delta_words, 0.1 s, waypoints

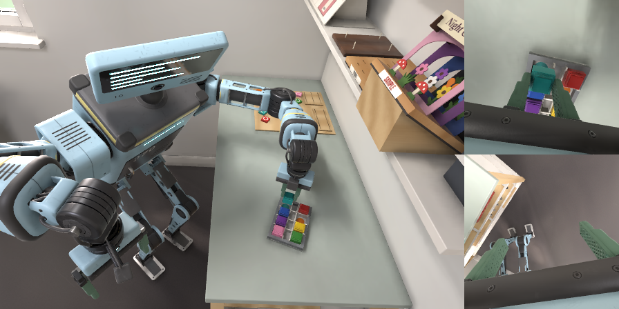R -197 585 258, 0 100 0, -63 0 -78, 110. L 238 781 614, 0 100 0, 94 0 -35, 33. Base. Camera 856, 4 70 72, 100 -5 0

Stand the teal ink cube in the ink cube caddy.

R down 1 away 2 L right 1 down 1 near 2 tipaway 0 close 33
